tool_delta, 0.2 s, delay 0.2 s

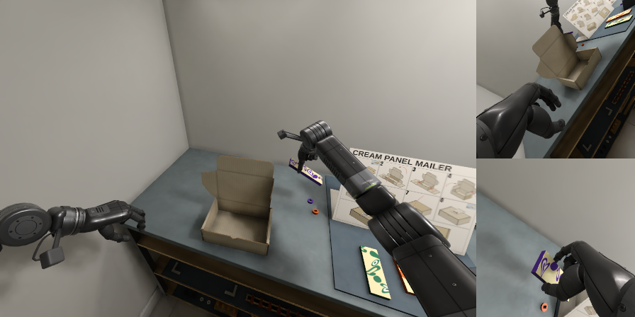R 258 453 592, 0 100 0, 37 0 93, 29, tips 19 16 124, 20 75 126, 6 45 63, -10 43 55, -22 42 50. L -298 469 303, 14 98 15, -69 21 -70, 25, tips 15 -27 124, 24 -67 125, 6 -66 125, -10 -40 66, -22 -39 60. Base. Head 0 35. Camera 649, 0 58 82, 100 0 0

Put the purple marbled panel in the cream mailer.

R548499500500500492485t504539487i500462485m500500500r500500500l500500500 L500501500500500500501t499500500m500500500r500499500l501500500 B500503464
